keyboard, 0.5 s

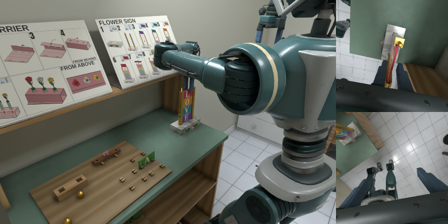R 447 174 981, 0 100 0, 89 0 45, 110. L 110 410 1030, 0 100 0, -73 0 69, 22. Base. Camera 639, 0 47 88, 100 -1 0

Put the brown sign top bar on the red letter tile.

L> r9 z6
